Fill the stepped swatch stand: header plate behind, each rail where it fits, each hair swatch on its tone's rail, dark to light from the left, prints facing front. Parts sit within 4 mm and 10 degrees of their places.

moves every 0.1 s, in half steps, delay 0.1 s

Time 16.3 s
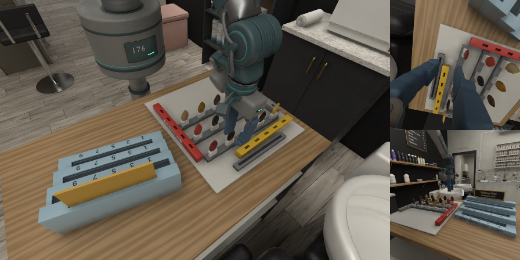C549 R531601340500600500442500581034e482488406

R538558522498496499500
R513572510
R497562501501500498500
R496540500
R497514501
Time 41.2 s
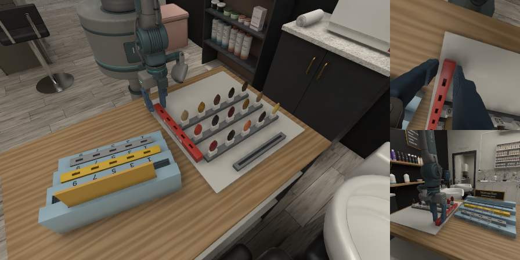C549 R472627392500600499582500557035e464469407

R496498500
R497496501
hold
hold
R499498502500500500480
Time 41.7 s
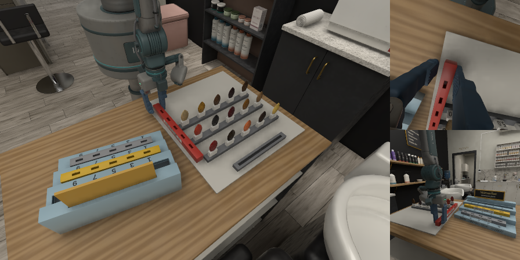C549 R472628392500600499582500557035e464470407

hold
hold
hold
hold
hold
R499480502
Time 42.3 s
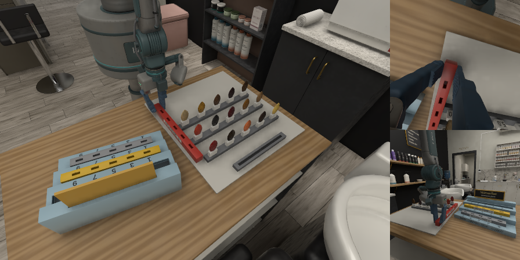C549 R471628392500600499582500557025e464470406

R501456503
R502424501
R500400500
R501392487500508500500
R504396476500518500500
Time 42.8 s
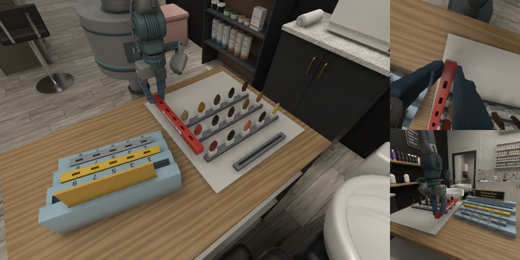C549 R472614392500600499582500557025e460458415

R507400462500526500500
R507406456500532500500
R509422441502540501500
R510444428502548501500
R512462418503556499500
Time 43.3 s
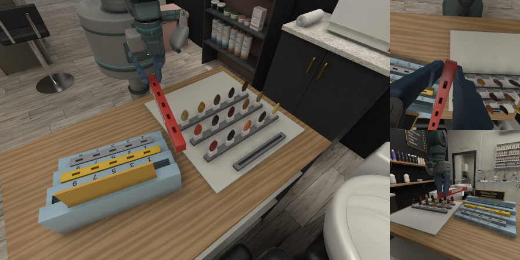C549 R473589381499600501594500533025e452445427

R513472415500558500500
R512474414500560500500
R513474415498560499500
R513474415498560499500
R512474414500560500500
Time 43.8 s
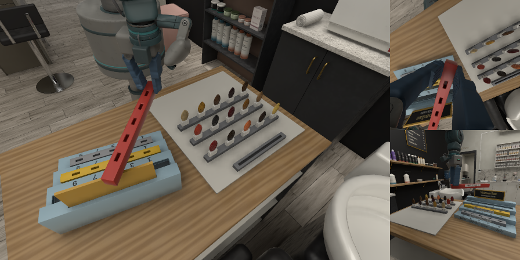C549 R476581358501600505597500478025e451451419

R512476414501560498500
R514476413499558497500
R514480413498560499500
R513488415498560499500
R515508417499558497500
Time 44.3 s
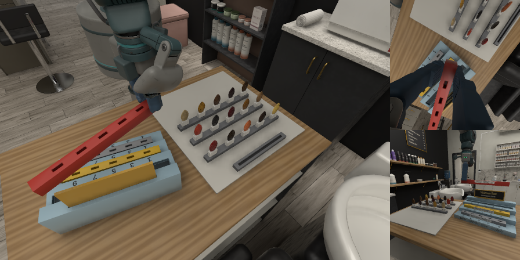C549 R480575334505600506570501428025e451462408

R511528425499552497500
R506558453498534499500
R504580480496516500500
R503594499
R500592504
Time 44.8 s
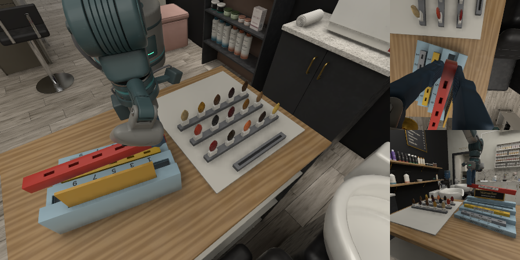C549 R483586317509600504537500407025e452479396

R500572506
R500542504
R500516504
R500502504
hold
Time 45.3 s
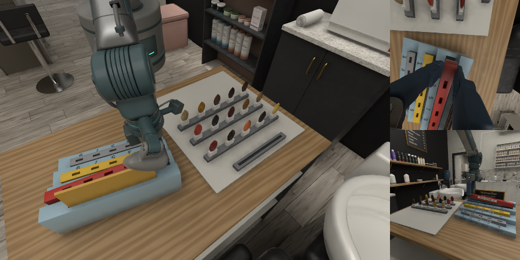C549 R483603317509600503537499407025e453487393

hold
R498496504
R500498506500500504500
R499502508
R501506509
R500508506
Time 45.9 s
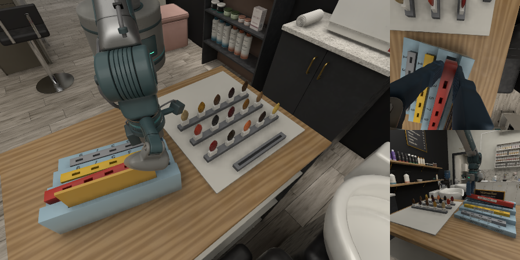C549 R483604318508600503537500407025e454488393

R499506502
R499506502
R498508504
R500506504
R501504503
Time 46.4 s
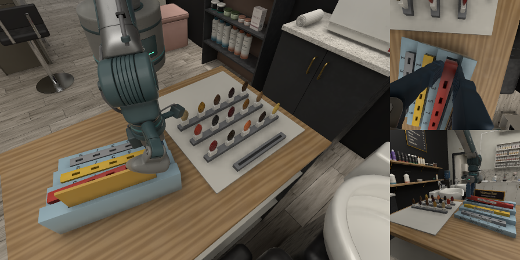C549 R483607318508600503537500407025e454489392

R501502503
hold
hold
hold
hold
R500498504501500498510
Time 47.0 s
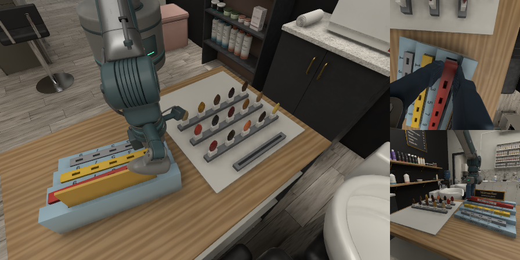C549 R483608318507600503537500407025e454490392

R500498504501500498507
R500498504500500500500
hold
hold
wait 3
R501486507
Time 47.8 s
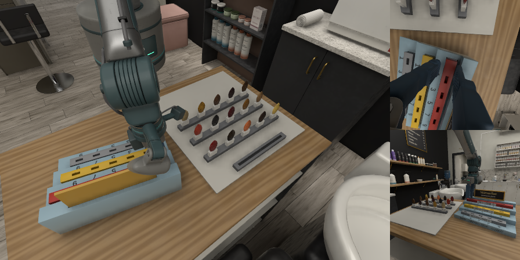C549 R483608318507600503537500407032e454490392

R503476514500498500490
R510476539499494502500
R516484565498492504500
R523492585497490503500
R527496593498488504500
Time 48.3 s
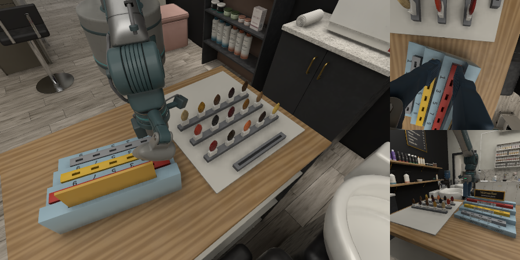C549 R485605326506600502541500409032e456482396

R526502595500488504500
R526504595498488504500
R526504595498488504500
R524502594498488504500
R522502589498488504500
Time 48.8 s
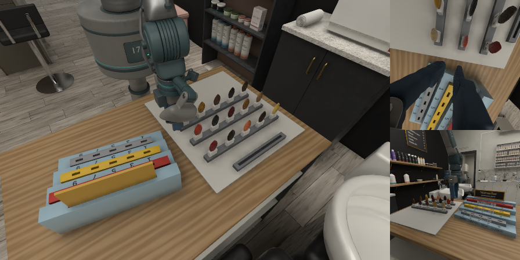C549 R491606350503600500551499414022e462469406

R521502580498490504500
R515502558501492503500
R509500536
R504498517
R500498506500500500500
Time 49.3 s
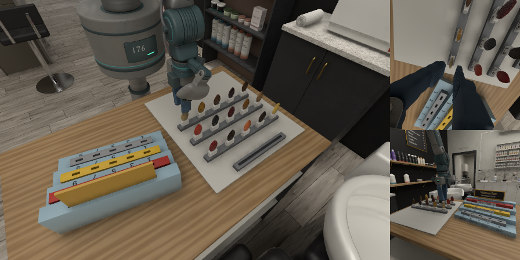C549 R496607368500600499558499418022e468464414

hold
hold
hold
hold
R501510503
R501524503
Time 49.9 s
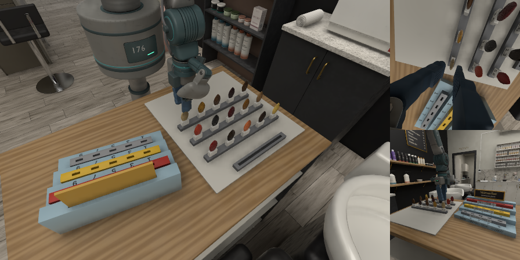C549 R496607369500600499558499418022e468464414

R499542502
R498554504
R498560504498500499500
R498558504
R499548502
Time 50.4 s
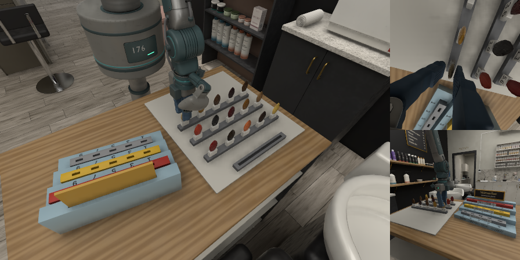C549 R496619369500600499558499418022e471472409

R499532502
R496514505
R495502507
hold
hold
